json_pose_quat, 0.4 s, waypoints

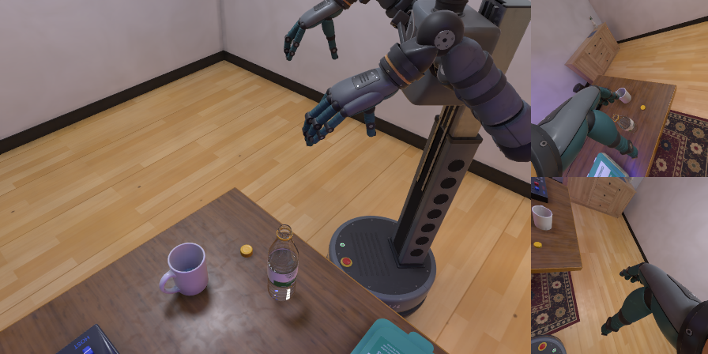R 378 30 354, 1 0 -100, 100 0 1, 96, tips 15 -12 123, 21 106 124, 4 106 125, -13 107 122, -28 104 102. L 370 392 371, 5 -9 -100, -100 -5 -4, 96, tips 15 12 123, 21 -106 124, 4 -106 125, -13 -107 122, -28 -104 102. Camera 523 954 769, -2 -74 -67, -100 3 0
{"right": {"position": [0.378, 0.030, 0.354], "rotation": [0.001, 0.707, 0.707, 0.003], "gripper": 0.096, "thumb": [0.015, -0.012, 0.123], "index": [0.021, 0.106, 0.124], "middle": [0.004, 0.106, 0.125], "ring": [-0.013, 0.107, 0.122], "little": [-0.028, 0.104, 0.102]}, "left": {"position": [0.370, 0.392, 0.371], "rotation": [0.015, 0.723, -0.689, 0.048], "gripper": 0.096, "thumb": [0.015, 0.012, 0.123], "index": [0.021, -0.106, 0.124], "middle": [0.004, -0.106, 0.125], "ring": [-0.013, -0.107, 0.122], "little": [-0.028, -0.104, 0.102]}}

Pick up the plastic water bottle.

{"right": {"position": [0.378, 0.030, 0.353], "rotation": [0.001, 0.707, 0.707, 0.001]}, "left": {"position": [0.414, 0.471, 0.289], "rotation": [0.080, 0.763, -0.588, 0.256]}}
